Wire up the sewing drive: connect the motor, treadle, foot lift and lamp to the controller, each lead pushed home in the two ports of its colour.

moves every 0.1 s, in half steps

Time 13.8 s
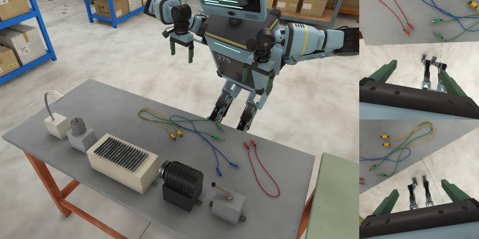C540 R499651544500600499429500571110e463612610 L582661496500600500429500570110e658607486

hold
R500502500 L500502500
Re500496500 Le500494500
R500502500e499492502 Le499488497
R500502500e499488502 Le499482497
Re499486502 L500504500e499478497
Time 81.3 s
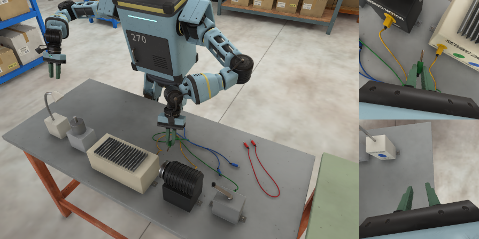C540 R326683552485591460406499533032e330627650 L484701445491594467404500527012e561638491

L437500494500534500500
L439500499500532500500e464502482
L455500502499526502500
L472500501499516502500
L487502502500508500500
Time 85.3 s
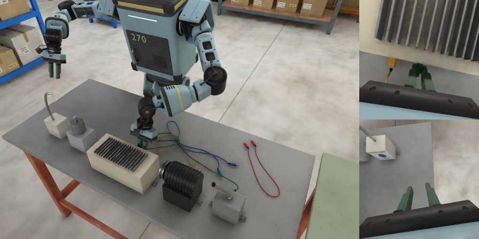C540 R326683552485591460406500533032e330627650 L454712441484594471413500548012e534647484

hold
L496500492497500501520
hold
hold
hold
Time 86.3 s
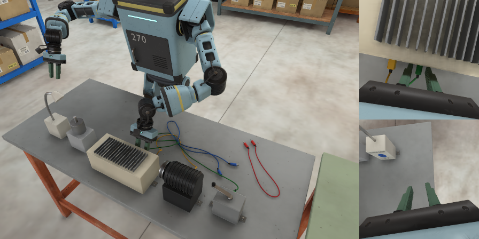C540 R326683552486591460406500533032e330627650 L453712441483594471413499548032e534647484

L508468513
L519452532500506500500
L530448548500514500500
L545462549500524500500
L560484543500534500500
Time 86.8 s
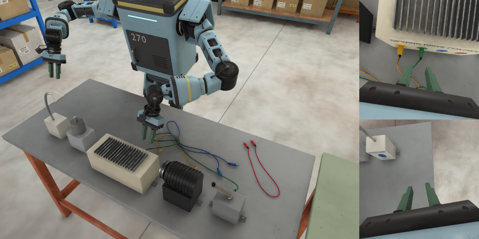C540 R326683552486591460406500533032e331627650 L462701451479594473420500560032e545642485

L567498526500538500500
L569502514502538501500
L570504506503538499500
L570504504501538498500
L570504504500538500500
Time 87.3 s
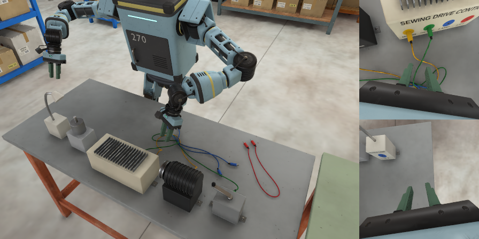C540 R326683552486591460406500533032e330627650 L481702454471594482446500584032e564636493

L572504505500538500500
L570504504500538500500
L570504504501540498500
L570504504501540498500
L570504504500538500500
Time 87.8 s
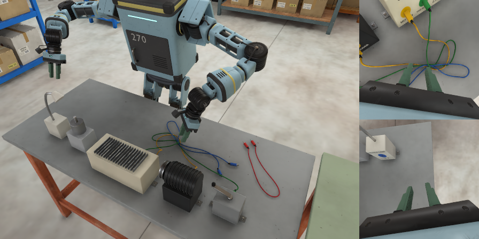C540 R326683552486591460406500533032e330627650 L500703455466594493480500598032e577629502

L572504505500538500500
L572504505501538498500
L570504504501538498500
L570504504500540500500
L570506506500540500500
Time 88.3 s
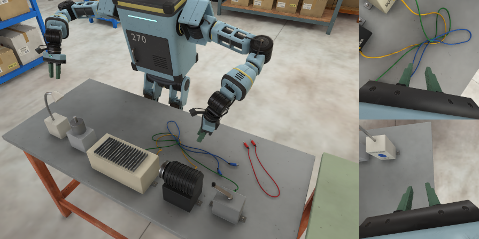C540 R326683552486591460406500533032e331627650 L519704457466594505516500599032e583625508

L572506505501538498500
L572504505501538498500
L572504505500540500500
L570504504500538500500
L572504505500538500500
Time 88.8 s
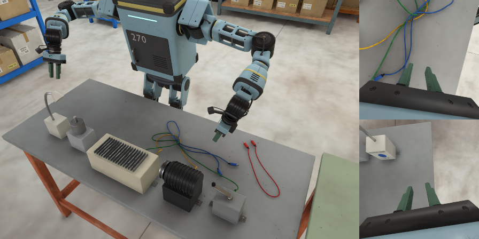C540 R326683552486591460406500533032e330627650 L538705458470594517549500587032e586622512

L572504505500540500500
L570504504503540499500
L570504504503538499500
L570504504500538500500
L572504505500538500500
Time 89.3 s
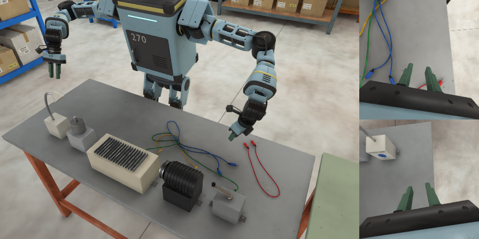C540 R326683552486591460406500533032e330627650 L558706459478594526577500564032e587622512

L572502505500538500500
L568504504501536498500
L562504504501534498500
L546502502500526500500
L529500501500516500500
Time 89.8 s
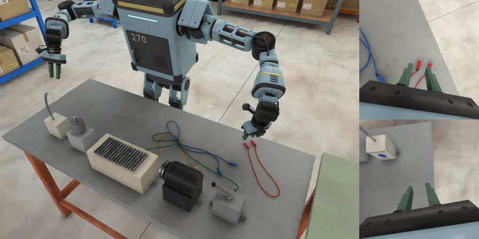C540 R326683552486591460406500533032e330627650 L573707460486594531592500539032e587622512

L514500502500508500500
L504500501
hold
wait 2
L500510500
L497524501500502500500
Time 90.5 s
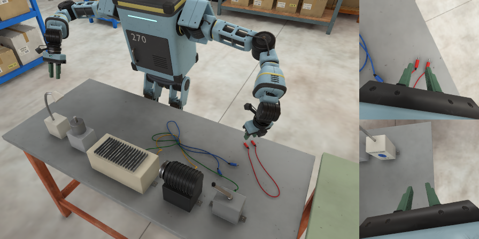C540 R326683552486591460406500533032e330627650 L575707460487594531593500537032e586623512

L495544503
L494556504500502500500
L495556503
L497550501e484518484
L499536502
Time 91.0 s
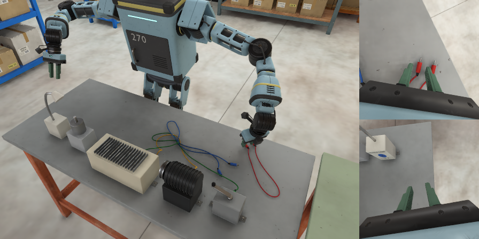C540 R326683552486591460406500533032e330627650 L573721461488594532593500536032e583628508

L500520500
L501512503501502498500
hold
hold
hold
hold
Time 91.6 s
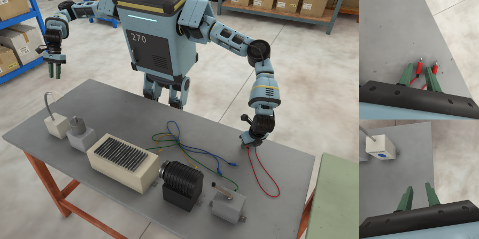C540 R326683552486591460406500533032e331627650 L573723461488594532594500535032e582629508

L500508500501500498468
hold
hold
hold
hold
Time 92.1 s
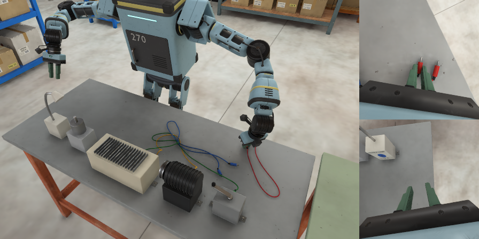C540 R326683552486591460406500533032e330627650 L573723460488594531594500535011e582629507

hold
hold
hold
L503492503501496498500
L501474503501490498500
L492444497500482500500
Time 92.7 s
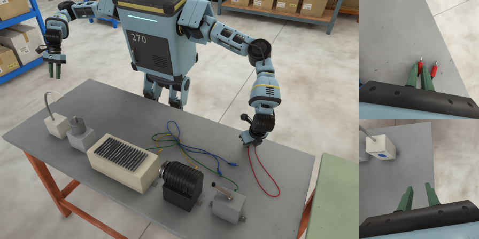C540 R326683552486591460406500533032e330627650 L573721461487594531592499539011e583628509

L482424496500476500500
L465428497500468500500
L448446498499464502500
L434468495499464502500
L426482494500464500500
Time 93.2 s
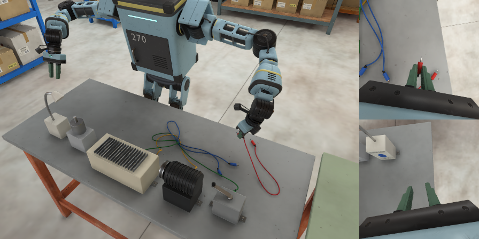C540 R326683552485591460406500533032e331627650 L562705460479594526577500564011e588620514

L421492497500462500500
L418496498499462502500
L418498498499462502500
L419500496500464500500
L419500496500464500500
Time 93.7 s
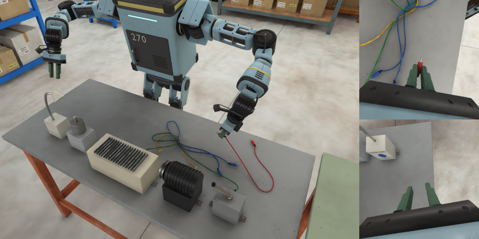C540 R326683552485591460406500533032e330627650 L540703459471594518551500586011e587621513

L419498496499464502500
L419498496499462502500
L418498498500462500500
L418498498500464500500
L417498496498464499500
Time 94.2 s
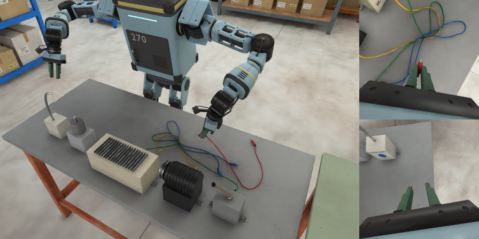C540 R326683552485591460406500533032e330627650 L518703459467594507519500598011e584624509

L420496495498462499500
L419496496499462502500
L418498498499464502500e470514469
L418498498500462500500
L419496496500462500500
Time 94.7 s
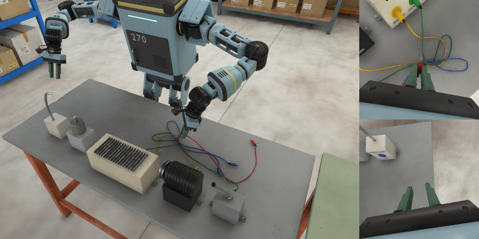C540 R326683552486591460406500533032e330627650 L496702458467594494484500599011e576629501

L419498496499464502500
L419498496499462502500
L418498498500462500500
L418498498500462500500
L419498496500462500500
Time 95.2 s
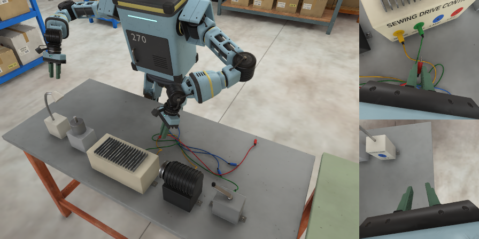C540 R326683552485591460406499533032e330627650 L474702457471594483451500587011e562636492

L419498496499462502500
L420498499499464502500e422520470
L422498500500464500500
L422498501500464500500
L423502502500464500500
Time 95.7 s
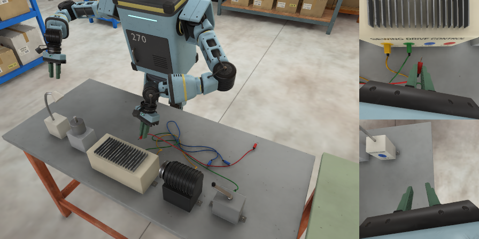C540 R326683552486591460406500533032e331627650 L453701456478594474425500566011e540643484

L430500502499468502500
L449500502499476502500
L468500502500484500500
L485500501500492500500
hold
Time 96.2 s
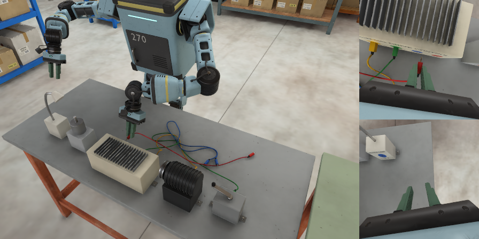C540 R326683552486591460406500533032e331627650 L440701457483594470413500549011e526646482

L500500500
hold
hold
L494506504
L486514510
L473528518e472510501
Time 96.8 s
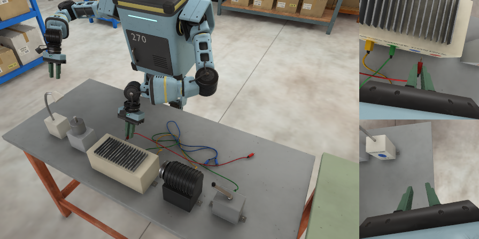C540 R326683552486591460406500533032e331627650 L438703458483594470413500549011e525647483

L462536525
L458538526
L460534520502498501500
L468522502
L477510486500500500500
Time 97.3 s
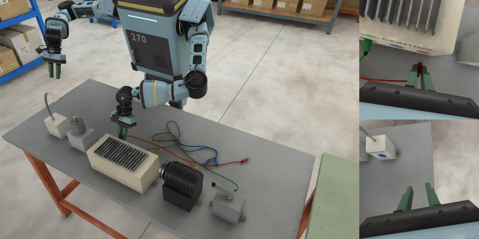C540 R326683552486591460406500533032e330627650 L428711462483594471412500548011e514652484

L485500480
L491498482
L492498485
L492498485
L494498487
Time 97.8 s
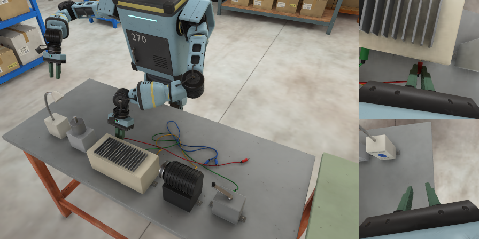C540 R326683552486591460406500533032e331627650 L426712458484594471413500549011e511652485

hold
hold
L494498487
L490500480
L485500474495500503500
L486502472
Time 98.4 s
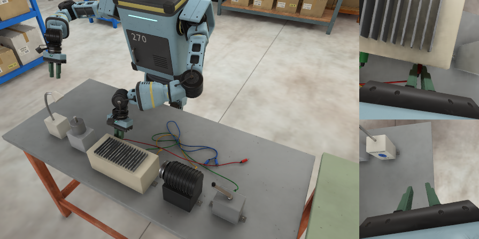C540 R327682552485591460406499533032e331627650 L425712457484595472413500549011e509651485

L487502475
hold
L490502480497500503500
L494500485
L497500491
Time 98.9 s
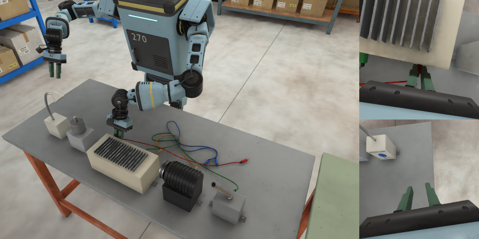C540 R327683552485591460406500533032e331627650 L425712457484595472413500549011e509651485

L497500495
L497500495
hold
L497500495
hold
L497500495500500500521
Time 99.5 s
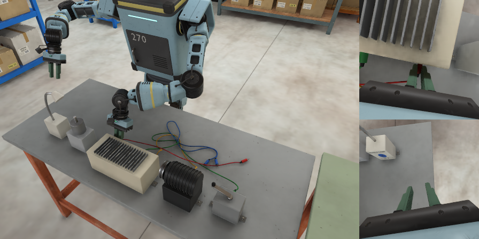C540 R326683552485591460406500533032e330627650 L425712457483594471413500549011e510652485

hold
L499500497
hold
L502500501
hold
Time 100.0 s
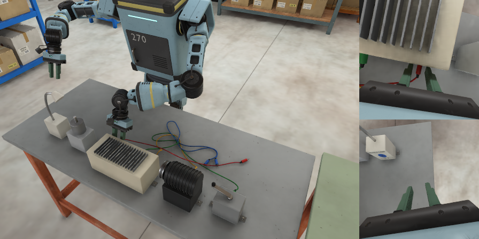C540 R326683552486591460406500533032e331627650 L425712457483594471413500549032e510652485

hold
hold
R511502497500494500500 L503488505
R526502492500488500500 L505472510e511484491
R547506486500478500500 L513454523e521478488
R561508482502470501500 L524446535e533478490
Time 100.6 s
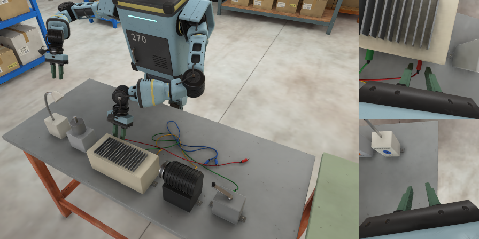C540 R332684550489591459403500524032e330629649 L427706459483594471413500549032e512649483

R572508480503466499500 L547454543499500502500e553484492
R577508477503462499500 L570468538499502502500
R580510476500462500500 L587478516500506500500
R577508477500462500500 L591476492497508501500
R577510477503462499500 L594478483497506501500
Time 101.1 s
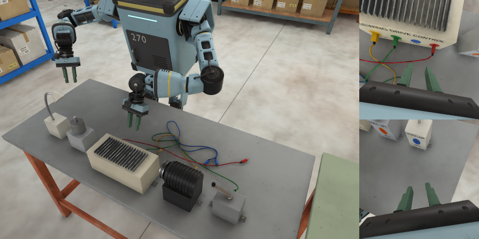C540 R352686544504591459401499490032e330638641 L445697465481593470415500552032e533645483

R577510477503462499500 L595478481497506501500
R577510477502462501500 L594476478497508501500
R579510478500462500500 L594476478497508501500e594458529
R579510478500462500500 L594476478497506501500
R576510479502464501500 L594476478497506501500
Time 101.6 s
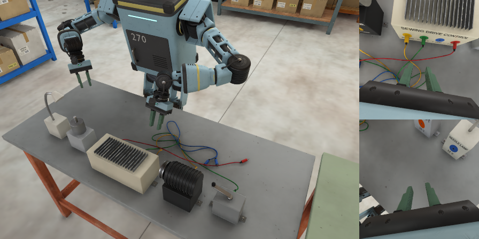C540 R374689538517592465411500455032e332650626 L471690460477592468418500557032e560635490

R575510478502464501500 L594478478498508499500
R575510476502462501500 L592476478497508501500
R577510477500462500500 L587478480497506501500
R576510479500462500500 L577480483497506501500
R576508479501462503500 L557486487
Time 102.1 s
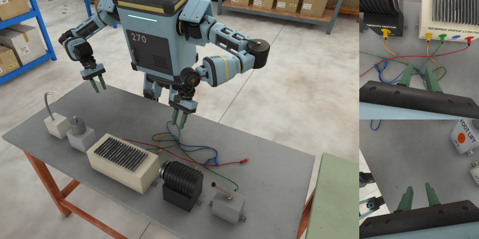C540 R395692532528592474432500427032e337658608 L495684455474591468422500563032e579625504

R577508477501464503500 L536492493500502500500
R575510476500464500500 L516496495
R575510478500462500500
R576510479502462501500
R577508477502462501500
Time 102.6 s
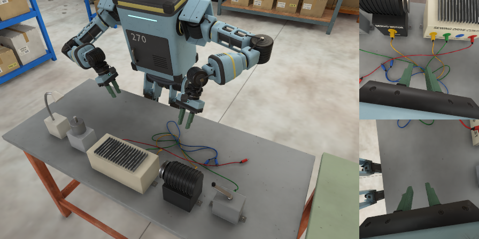C540 R416695526534593486462500407032e347663588 L500683454474591468423500563032e582623507

R576508479499462502500
R576510479499462502500
R577510477499464502500
R575510476500464500500
R572508480500464500500
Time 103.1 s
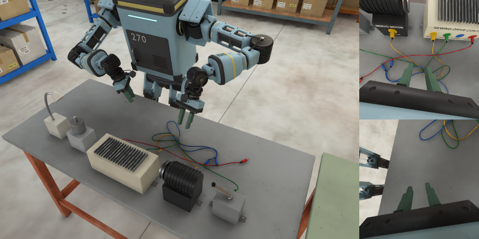C540 R437697519535594499497500400032e362663570 L500683454474591468423500563032e582623507

R565508482499468502500
R549506485497476501500
R532504492498484499500
R514502496
R504500499500498500500
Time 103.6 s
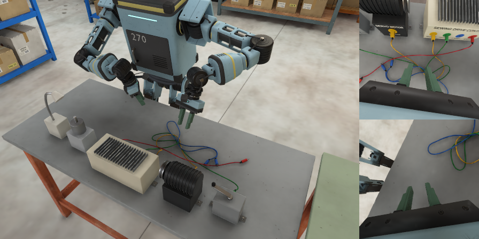C540 R448699516534594506517500402032e372662562 L500683454474591468423500563032e582623507

hold
hold
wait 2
B500503500
B500506500
B500508500
